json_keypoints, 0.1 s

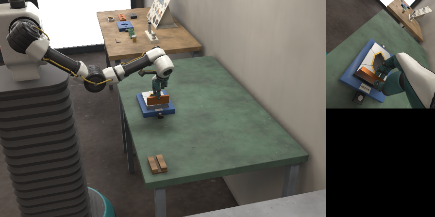R 556 -81 96, 0 0 -100, 1 100 0, 6, tips 15 35 124, 24 57 125, 6 56 125, -10 43 56, -22 42 51. Base. Camera 211 -1681 918, 20 86 -48, 97 -24 -3
{"arm": {"points": [555.6, -81.6, 216.2, 555.4, -94.4, 96.2, 555.8, -68.2, 96.3], "thumb": [15.0, 35.4, 124.1], "index": [23.8, 56.9, 124.9], "middle": [6.3, 56.3, 125.4], "ring": [-10.2, 43.5, 55.6], "little": [-22.2, 41.6, 50.7]}, "base": [0.0, 0.0, 0.000]}

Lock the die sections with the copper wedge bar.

{"arm": {"points": [554.4, -78.3, 214.5, 555.4, -88.0, 94.5, 555.3, -68.0, 94.6], "thumb": [17.0, 54.5, 117.0], "index": [21.7, 48.1, 121.3], "middle": [5.4, 45.4, 119.6], "ring": [-10.3, 43.7, 55.5], "little": [-21.9, 41.6, 50.4]}}
